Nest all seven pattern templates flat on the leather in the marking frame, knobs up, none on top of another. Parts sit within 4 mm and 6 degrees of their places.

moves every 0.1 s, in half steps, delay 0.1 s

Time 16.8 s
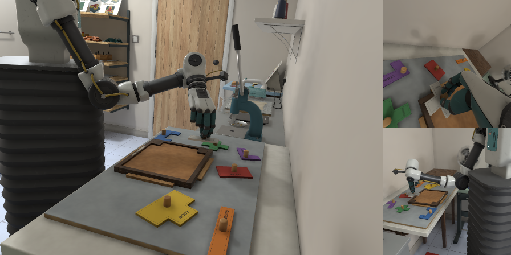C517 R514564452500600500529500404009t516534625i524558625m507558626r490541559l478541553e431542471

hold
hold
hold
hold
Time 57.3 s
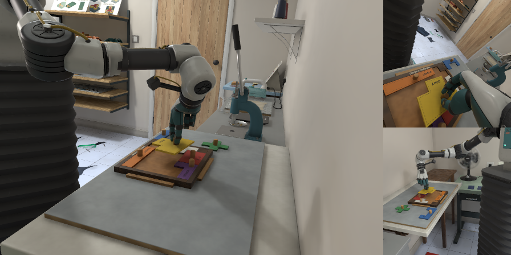C517 R491566436495600499471499596009t514535624i523558625m506559625r490543556l478542551e427508396

R482540500t502506498i499496499m500498499
R492532501500494502500t502504499i500497500m500498500r500500501
R496518500l501499501
Ri499496499r500499502
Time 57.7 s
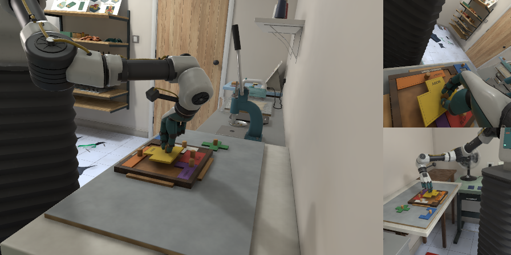C517 R488573436494600499462499592009t515535624i524558626m506559625r490543557l478542551e426514400

Rl501499501
hold
hold
hold
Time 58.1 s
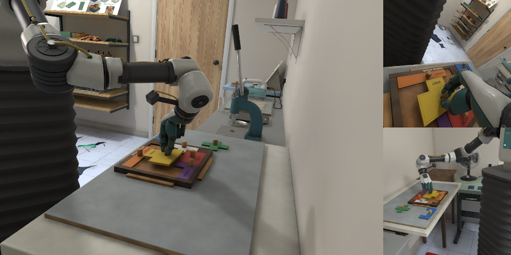C517 R488574435494600499462499592009t515534624i523558626m506559625r490542558l479541552e426514400

hold
R500496500
hold
R498496500
Rt500505498l500500501
R498496500
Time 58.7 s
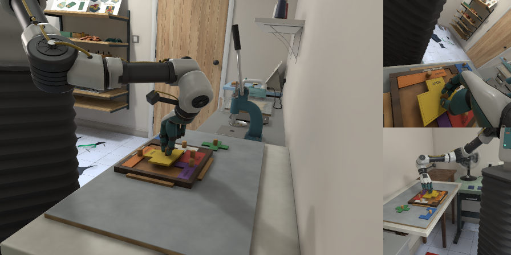C517 R488574435494600499462499592009t515534624i523558626m506559625r490542558l479541553e426514400

hold
R498498500502500502500
R498500500506498503500
R500504500511498505500
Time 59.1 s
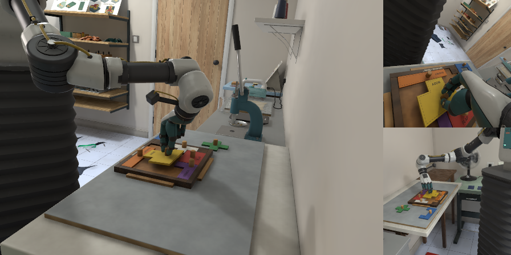C517 R488574435493600500462498592009t515534624i523558626m506559625r490542558l478541553e427514400

R500508502
R498510502
R498508504
hold
